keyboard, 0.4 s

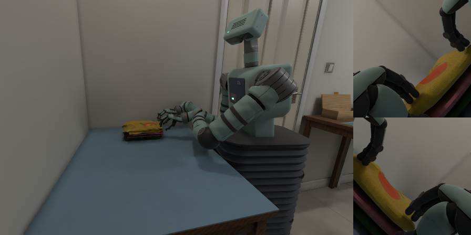R -85 305 1081, -56 80 -21, -75 -59 -28, 27, tips 13 20 105, 18 59 105, 3 59 105. L -60 303 959, -61 79 3, 79 61 3, 27, tips 13 -19 104, 18 -59 105, 3 -59 105. Base. Camera 371, 1 25 97, 100 -4 0

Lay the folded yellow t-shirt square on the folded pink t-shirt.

R> d2 w1 x1 L> d3 w1 l1
